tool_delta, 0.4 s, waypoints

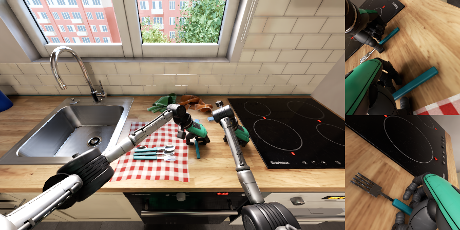R 295 515 395, 0 100 2, 100 0 0, 13, tips 18 27 106, 17 67 108, 7 43 74, -10 40 66, -21 39 60. L 114 515 379, -2 100 0, -100 -2 1, 13, tips 17 -27 106, 17 -67 108, 7 -43 74, -10 -40 66, -22 -39 60. Base. Head 0 39. Camera 661, 0 65 76, 100 0 0

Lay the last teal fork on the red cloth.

R500500500501499500492t500505500i501493500m500500500r500500500l500500500 L500500500500500500493t500495500i500506500m500500499r500500500l500500500 B500500500 E501500
